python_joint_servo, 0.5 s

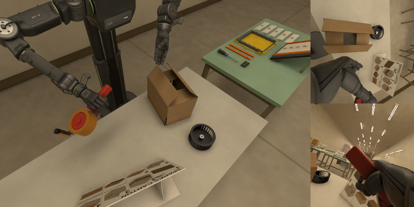R joints 73 93 -109 113 103 22 -2, 489 -375 277, 58 38 -72, 80 -9 59, 0, tips 16 32 102, 17 39 96, 4 24 68, -7 21 68, -15 27 75. L joints 125 19 -126 106 -89 19 25, 536 -87 430, 45 -88 -14, -4 -18 98, 81, tips 13 8 104, 18 -85 106, 3 -87 105, -10 -87 102, -23 -85 87. Torso joints 881. Base. Camera 963 -576 893, -42 46 -78, 71 70 4
right.servo_j([1.279, 1.617, -1.900, 1.978, 1.796, 0.383, -0.043])
right.gripper.move(0.000)
right.move_thumb(0.016, 0.032, 0.102)
right.move_index(0.017, 0.039, 0.096)
right.move_middle(0.004, 0.024, 0.068)
right.move_ring(-0.007, 0.021, 0.068)
right.move_little(-0.015, 0.027, 0.075)
left.servo_j([2.174, 0.327, -2.199, 1.856, -1.555, 0.332, 0.444])
left.gripper.move(0.081)
left.move_thumb(0.013, 0.008, 0.104)
left.move_index(0.018, -0.085, 0.106)
left.move_middle(0.003, -0.087, 0.105)
left.move_ring(-0.010, -0.087, 0.102)
left.move_little(-0.023, -0.085, 0.087)
torso.move(0.881)
base.move(0.000, 0.000, 0.000)

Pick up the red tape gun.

right.servo_j([1.280, 1.268, -1.867, 1.844, 1.836, 0.856, -0.011])
right.move_thumb(0.015, 0.049, 0.094)
right.move_index(0.016, 0.029, 0.089)
right.move_middle(0.004, 0.025, 0.064)
right.move_ring(-0.007, 0.021, 0.065)
right.move_little(-0.012, 0.028, 0.073)
left.servo_j([2.181, 0.364, -2.143, 1.937, -1.685, 0.467, 1.120])
left.move_index(0.018, -0.087, 0.105)
left.move_middle(0.003, -0.086, 0.105)
left.move_little(-0.024, -0.086, 0.087)
